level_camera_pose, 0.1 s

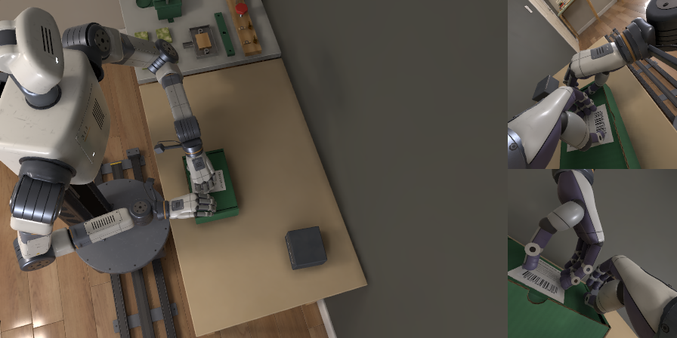R -42 1393 460, 76 64 12, 63 -77 10, 12, tips 15 34 124, 21 61 125, 4 61 125, -12 62 122, -27 64 109. L -84 1394 537, 0 100 0, -41 0 91, 40, tips 15 -19 124, 21 -74 126, 4 -74 126, -12 -75 122, -27 -77 109. Base. Camera 2268, 7 92 39, 100 -8 0
R489848365576564512563423510012t500500500i500500500m500500500r500500500l500500500 L479849384500600500459500591040t500500500i500500500m500500500r500500500l500500500 B500500500

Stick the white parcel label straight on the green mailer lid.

R489850365576564512563423510031t499481502 L477851384500600500459500591041
